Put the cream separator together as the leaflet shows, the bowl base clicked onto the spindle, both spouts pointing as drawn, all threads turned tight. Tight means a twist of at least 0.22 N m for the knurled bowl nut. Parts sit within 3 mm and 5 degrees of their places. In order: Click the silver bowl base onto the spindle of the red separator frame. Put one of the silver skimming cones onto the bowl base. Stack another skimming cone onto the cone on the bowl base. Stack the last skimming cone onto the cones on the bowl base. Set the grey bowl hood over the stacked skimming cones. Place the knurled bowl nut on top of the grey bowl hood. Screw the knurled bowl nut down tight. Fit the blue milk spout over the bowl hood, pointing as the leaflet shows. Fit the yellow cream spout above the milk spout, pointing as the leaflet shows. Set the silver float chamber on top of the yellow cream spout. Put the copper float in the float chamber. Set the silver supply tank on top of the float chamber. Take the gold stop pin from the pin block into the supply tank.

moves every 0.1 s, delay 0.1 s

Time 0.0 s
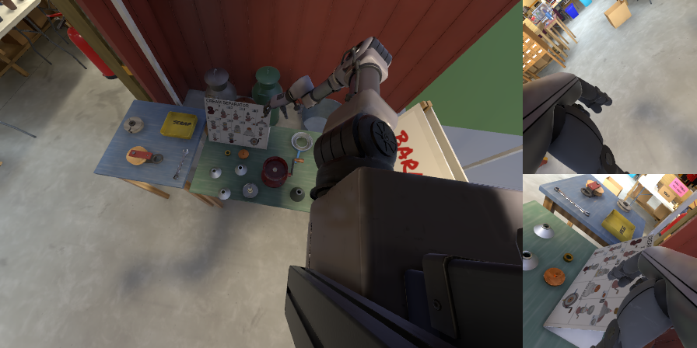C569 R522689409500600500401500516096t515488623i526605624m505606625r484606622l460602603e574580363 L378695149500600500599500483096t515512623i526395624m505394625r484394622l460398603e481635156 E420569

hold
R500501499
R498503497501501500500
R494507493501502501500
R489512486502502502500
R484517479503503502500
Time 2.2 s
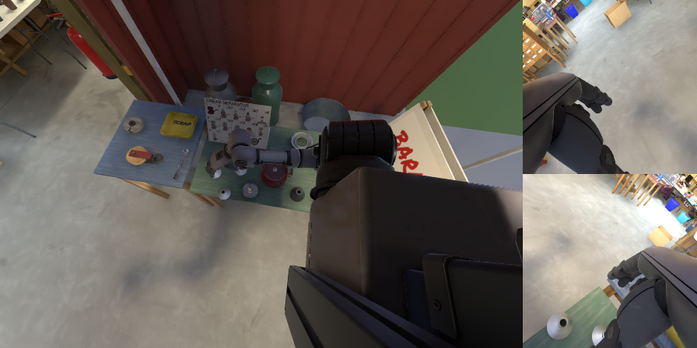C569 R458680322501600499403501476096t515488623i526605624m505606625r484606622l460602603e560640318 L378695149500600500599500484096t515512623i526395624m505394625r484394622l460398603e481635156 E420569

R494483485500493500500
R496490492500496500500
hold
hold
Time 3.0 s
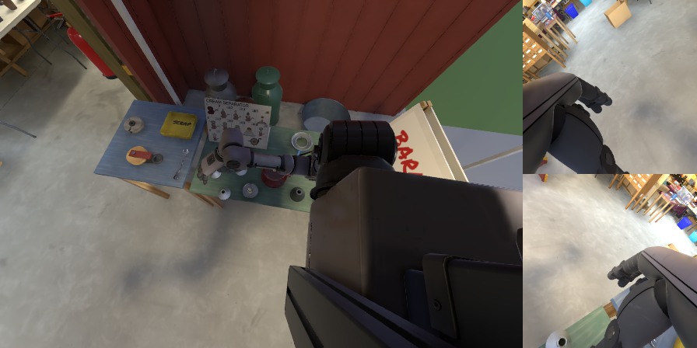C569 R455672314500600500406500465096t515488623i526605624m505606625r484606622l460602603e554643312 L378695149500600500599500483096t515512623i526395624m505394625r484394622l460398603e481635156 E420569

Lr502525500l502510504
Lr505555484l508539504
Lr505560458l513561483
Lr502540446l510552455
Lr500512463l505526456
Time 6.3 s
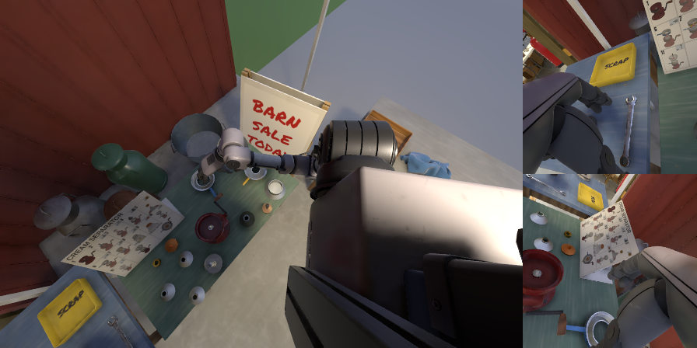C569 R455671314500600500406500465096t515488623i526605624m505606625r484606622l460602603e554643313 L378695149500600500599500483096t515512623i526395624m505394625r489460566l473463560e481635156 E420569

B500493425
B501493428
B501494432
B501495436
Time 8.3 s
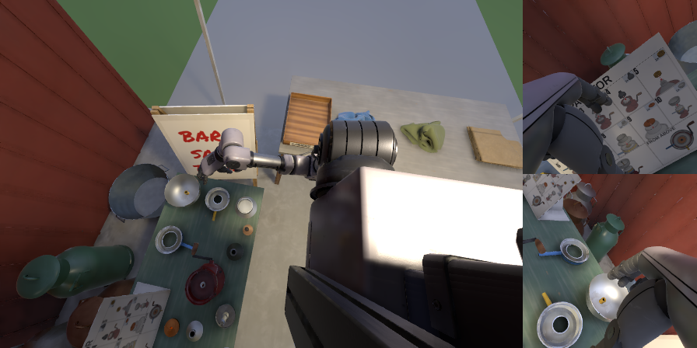C569 R455672314500600500406500465096t515488623i526605624m505606625r484606622l460602603e554643312 L378695148500600500599500484096t515512623i526395624m505394625r489460566l473463560e481635156 E420569

R501521500e500521500 L500521500e500521500
R500526500e501523499 L500526500e499522501
R500528500e501523498 L500527500e499522501
R500525500e500523499 L500525500e500522501
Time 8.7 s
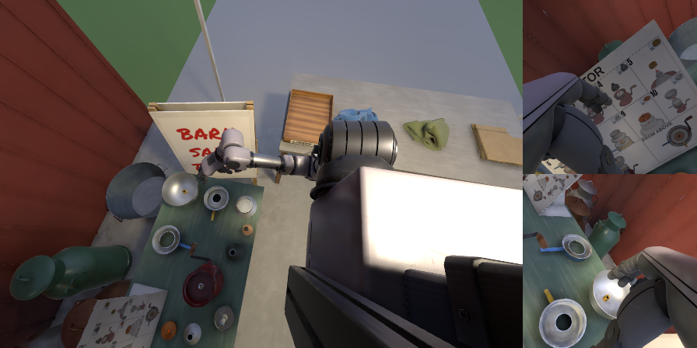C569 R455673314500600500406500465096t515488623i526605624m505606625r484606622l460602603e554642312 L378697149500600500599500484096t515512623i526395624m505394625r489460566l473463560e481634156 E420569

R500522500e500522500 L500523500e500522500
R500520500e500521501 L500520500e500521500
R500521500e500521500 L500520500e500521500
R500521500e500521500 L500521500e500521500
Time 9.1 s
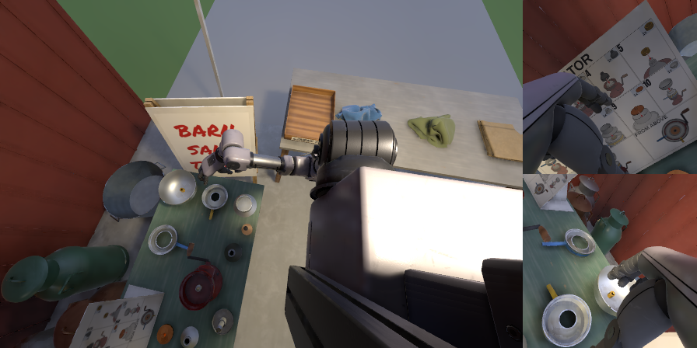C569 R455673314500600500406500465096t515488623i526605624m505606625r484606622l460602603e554643311 L378697149500600500599500483096t515512623i526395624m505394625r489460566l473463560e481634156 E420569

R500520500e500521500 L500521500e500521500
R500518500e499521502 L500518500e501522499
R500511500e499517503 L500511500e501519498
hold
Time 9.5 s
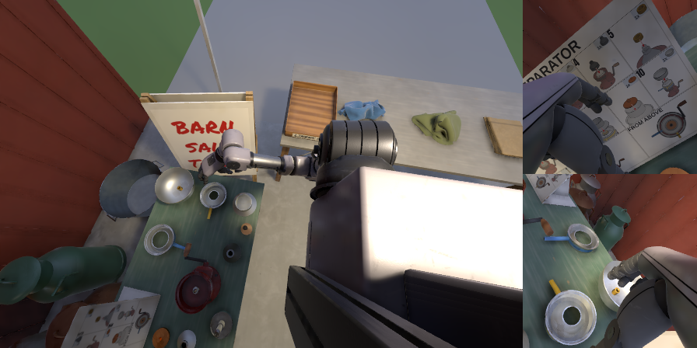C569 R455672314500600500406500465096t515488623i526605624m505606625r484606622l460602603e554642312 L378696149500600500599500483096t515512623i526395624m505394625r489460566l473463560e481634156 E420569

hold
hold
hold
hold
E505500
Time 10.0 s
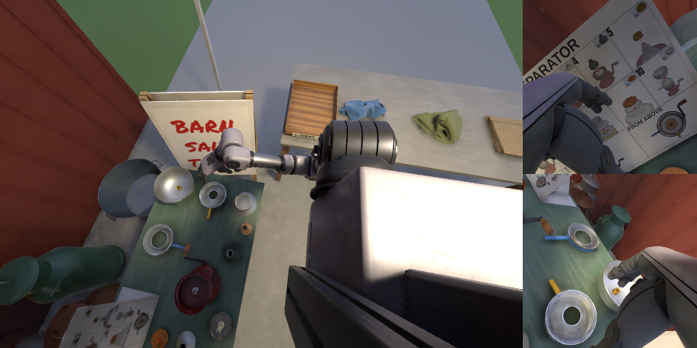C569 R455671314500600500406500465096t515488623i526605624m505606625r484606622l460602603e554643312 L378695149500600500599500483096t515512623i526395624m505394625r489460566l473463560e481635156 E420569

E523500
E552500
E585500
E617500
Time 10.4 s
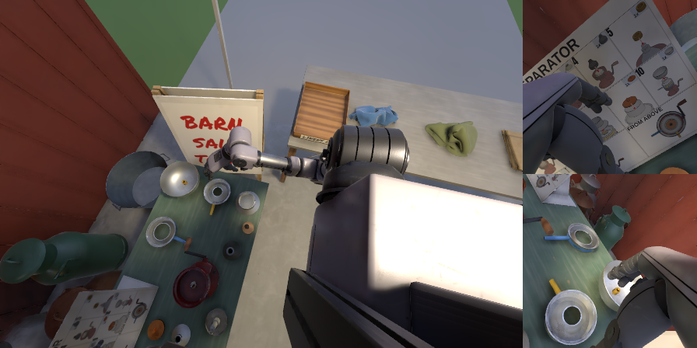C569 R464671319500600500403500476096t515488623i526605624m505606625r484606622l460602603e562643306 L369695163500600500596500472096t515512623i526395624m505394625r489460566l473463560e472635159 E426569

E641500
E656499
E662499
E656499
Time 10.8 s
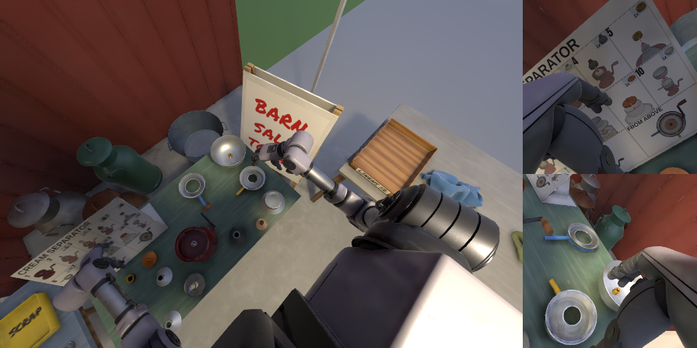C569 R516672326500600500406500533096t515488623i526605624m505606625r484606622l460602603e591643262 L352695248500600500565500424096t515512623i526395624m505394625r489460566l473463560e435635188 E460569

E641500
E616500
E586500
E551500
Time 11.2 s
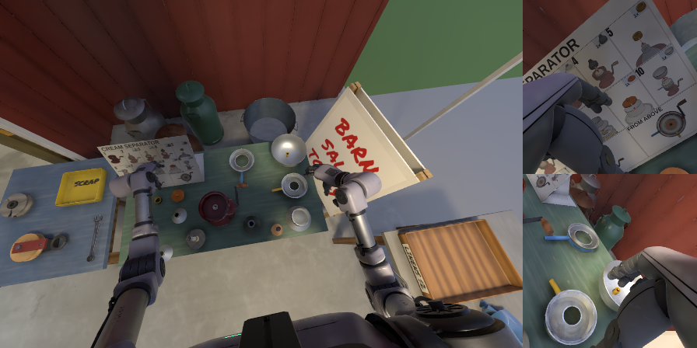C568 R564672304500600500439500579096t515488623i526605624m505606625r484606622l460602603e591643209 L383695329500600500513500401096t515512623i526395624m505394625r489460566l473463560e420635233 E493569

hold
hold
hold
hold
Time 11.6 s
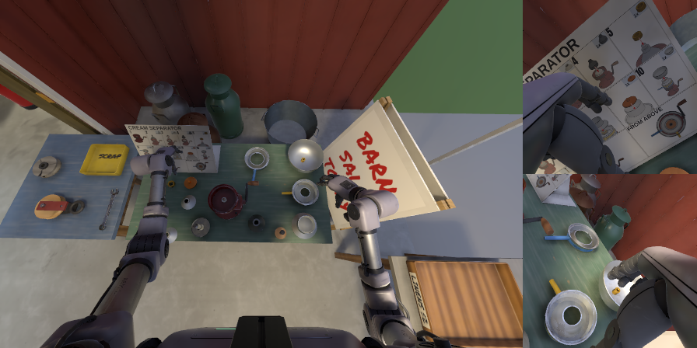C568 R572672295500600500450500586096t515488623i526605624m505606625r484606622l460602603e587643198 L396695343500600500500500400096t515512623i526395624m505394625r489460566l473463560e420635243 E500569

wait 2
L504495487500502500500t500498501i500502501m500502500
L509491474500504500500t500495501i499505501m500506500
L513495461500505500500t500492501i499508501m500509500
L515502457500505500500t500490501i499510500m500510500
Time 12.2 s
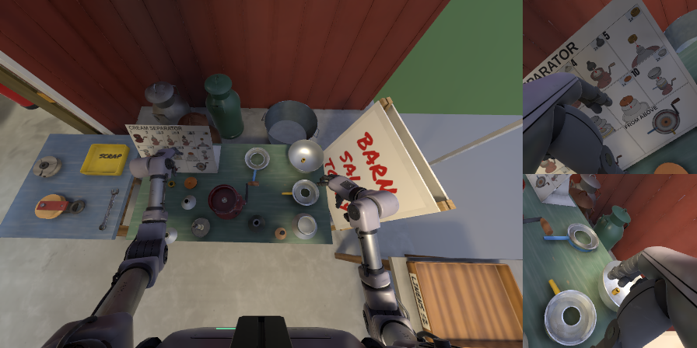C568 R572671296500600500450500586096t515488623i526605624m505606625r484606622l460602603e587643198 L398693338500600500498500400096t515510624i526397625m505396625r489460566l473463560e419638237 E500569

L516507452500506500500t500489500i499510500m500511500
L516510451500506499500t500489500i499510500m500511500
L517511450499505499500t500489500i499510500m500511500
L517511449499505499500t500489500i499511500m500511500
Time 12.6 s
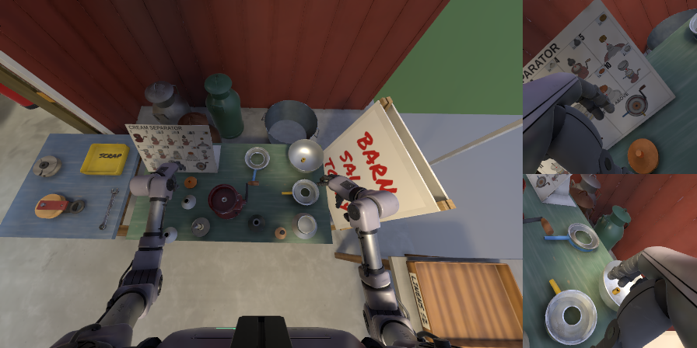C568 R572672295500600500450500586096t515488623i526605624m505606625r484606622l460602603e587643198 L404695319499600500490500401073t515497624i524410626m505409625r489460566l473463560e416642216 E500569

L517512450500505499500t500489500i499511500m500511500
L517512449500506500500t500489500i499511500m500511500
L517512450500505500500t500491500i500505500m500505500
L517512450500505499500t500498500i500505500m500505500
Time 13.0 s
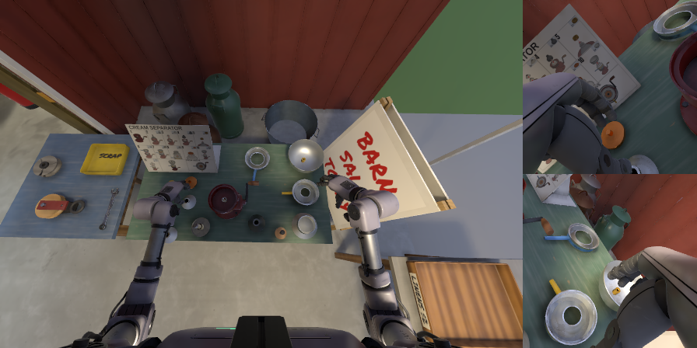C568 R572672295500600500450500586096t515488623i526605624m505606625r484606622l460602603e587643198 L411700298499600500483500402046t515484624i523423626m505423625r489460566l473463560e416642195 E500569

L517513450499505499500t500497500
L516515452499506499500i500503500
L515518458500505500500t500490498i500506499m500505499r500500497l500500498
L513520463500505500500t500499500i500500499m500501500r500500499l500500499
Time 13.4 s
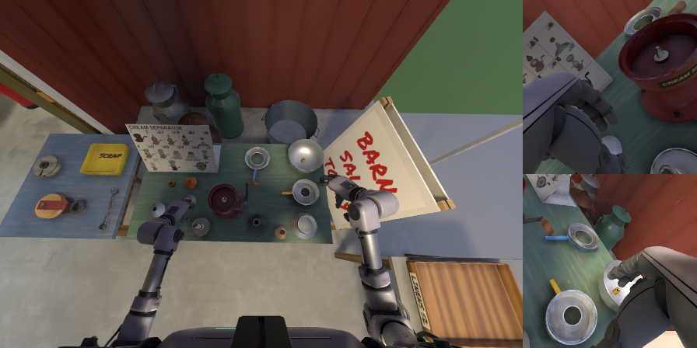C568 R572672295500600500450500586096t515488623i526605624m505606625r484606622l460602603e587643198 L418705278500600500475500403037t515479625i523428626m505428625r489460566l473463560e417638177 E500569

L508513478i500499500
L502505492r500500502l500500501
Lm500499500r500500501
hold
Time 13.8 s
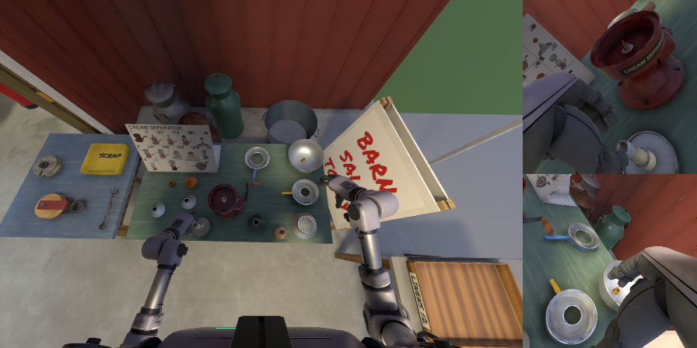C568 R572672295500600500450500586096t515488623i526605624m505606625r484606622l460602603e587643198 L422711268500600500471500404034t515478624i523428625m505429625r489460565l473463559e421636169 E500569

L500502500
L499514500
L497527500500499499500
L498534500
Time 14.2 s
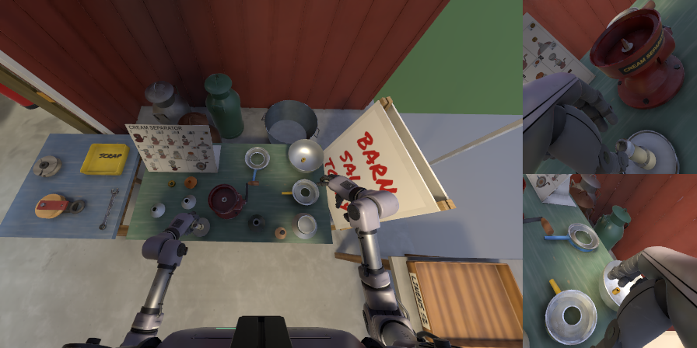C568 R572672295500600500450500586096t515488623i526605624m505606625r484606622l460602603e587643198 L422713268500600500471500404035t515478624i523428625m505428625r489460566l473463560e421637170 E500569

L499530500
L500519500
L500507499
hold
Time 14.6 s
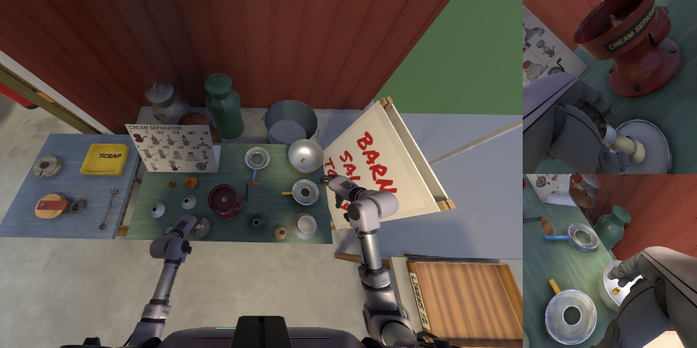C568 R572672295500600500450500586096t515488623i526605624m505606625r484606622l460602603e587643198 L421724268501600500472500404035t515478624i523428625m505428625r489460566l473463560e424640174 E500569

L500500500t500498500i500502500m500501500
Lt500494500i499505500m500505500
hold
Lt500495500i499505500m500505500
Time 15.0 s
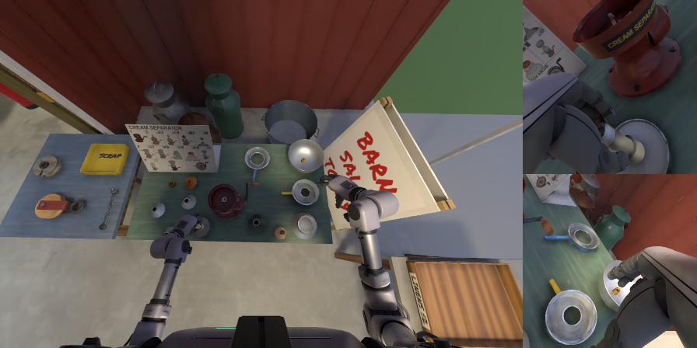C568 R572672295500600500450500586096t515488623i526605624m505606625r484606622l460602603e587643198 L421725268501600500472500404032t515476625i523430625m505430625r489460566l473463560e424640174 E500569

Lt500495500i499506500m500505500
Lm500505500
Lt500501500i499506500m500505500
Lt500501500i499506500m500505500
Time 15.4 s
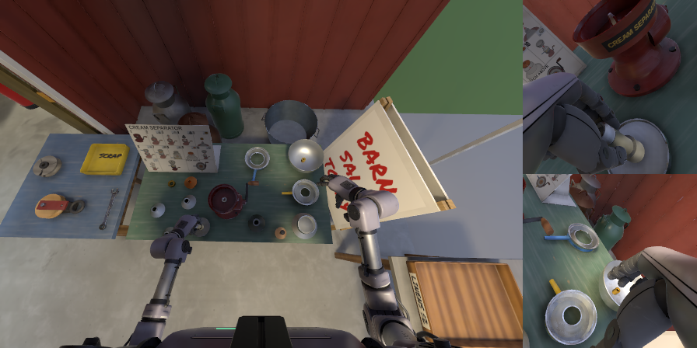C568 R572672295500600500450500586096t515488623i526605624m505606625r484606622l460602603e587643198 L421725268501600500472500404020t515471625i522437626m505436625r489460566l473463560e424640174 E500569

Li499506500m500505500
Li500501499m500505500
Lm500505500
Lt501489497i499507498m500503498
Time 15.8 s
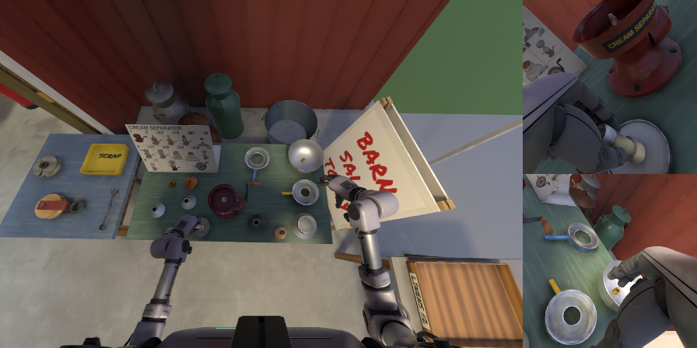C568 R572672295500600500450500586096t515488623i526605624m505606625r484606622l460602603e587643198 L421724268501600500472500404017t515473625i522441626m505442626r489460566l473463560e424640174 E500569

Lt502474491i499515495m500509494r500500497l500500498
Lt503468487i498519493m500513492
Lt503470488r500500497l500500497
Lr500500497
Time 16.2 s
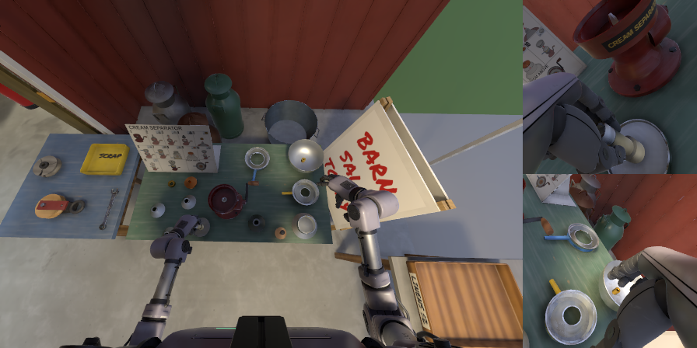C568 R572672295500600500450500586096t515488623i526605624m505606625r484606622l460602603e587643198 L421725268501600500472500404013t515470624i521441626m505443625r489460564l473463558e424640174 E500569

Lr500500497l500500498
Ll500500498
Lr500500497l500500498
L500498500
L500491500r500499497l500499498
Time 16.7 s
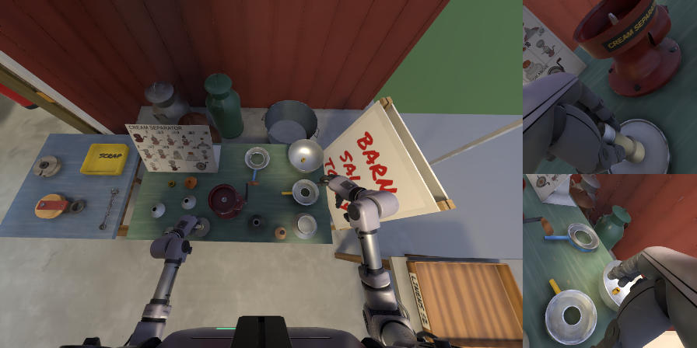C568 R572672295500600500450500586096t515488623i526605624m505606625r484606622l460602603e587643198 L421725268501600500472500404013t515470624i521441626m505443625r489460560l473463555e424640174 E500569

L500481500t504469488i498519493m500514493l500499498
L499464502500502500500t505466485i498521491m500516491r500499498l500499498
L500449504500504500500t506462482i498523490m500518490r500499499l500499498
L501444507500505500500t506461481i498524489r500499499
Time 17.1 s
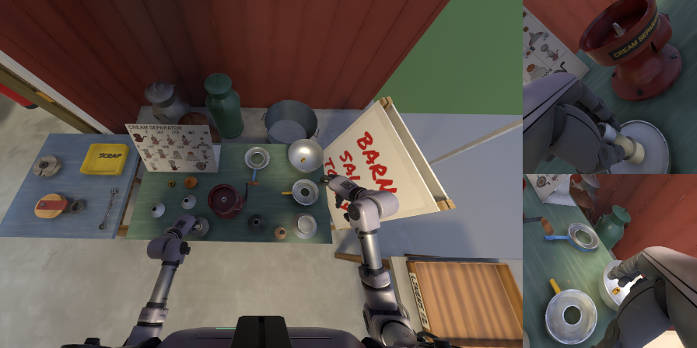C568 R572671295500600500450500586096t515488623i526605624m505606625r484606622l460602603e587643198 L421718268501600500471500404013t514470624i521441626m505443625r488459557l473462553e422638171 E500569

L502446511500504500500r500499499l500499499
L504449517500504500500l500499499
L507452522500505500500
L512457527500505500500
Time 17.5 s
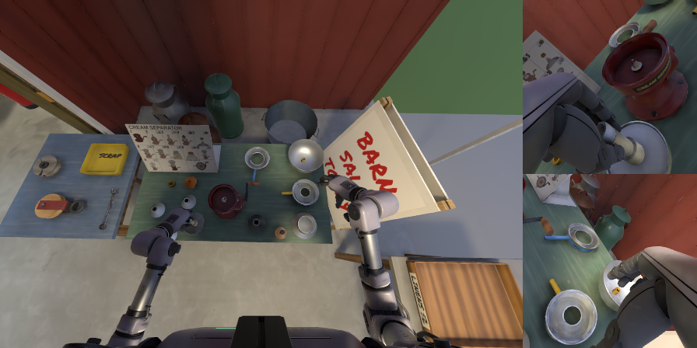C568 R572672295500600500450500586096t515488623i526605624m505606625r484606622l460602603e587643198 L422696271500600500465500406013t514470624i521441626m505443625r488458556l472461551e412633170 E500569

L516465531500505500500
L524473531500505500500
L532480531500505500500
L539488528500504500500
